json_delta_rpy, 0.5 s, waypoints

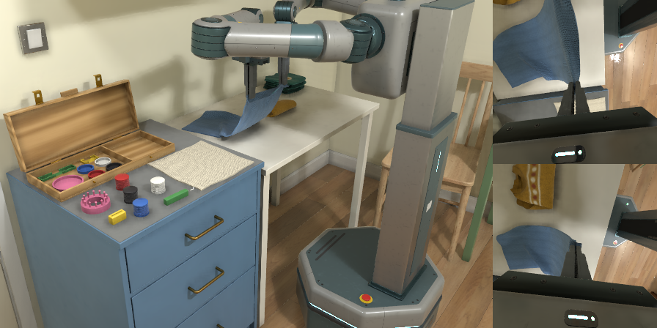R 419 82 972, -2 0 -100, -100 0 2, 3. L 419 282 973, -2 0 -100, -100 0 2, 4. Base. Camera -596 1575 1548, 55 -69 -46, -78 -63 1

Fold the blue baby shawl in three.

{"right": {"position": {"x": -49.4, "y": 0.2, "z": -36.3}, "rotation": {"roll": 0.3, "pitch": 6.9, "yaw": -0.4}, "grip": 0.01}, "left": {"position": {"x": -49.3, "y": -0.6, "z": -35.9}, "rotation": {"roll": -0.3, "pitch": 6.6, "yaw": 0.0}, "grip": 0.00}, "base": {"forward": 0.0, "left": -0.1, "turn_left": 0.0}}
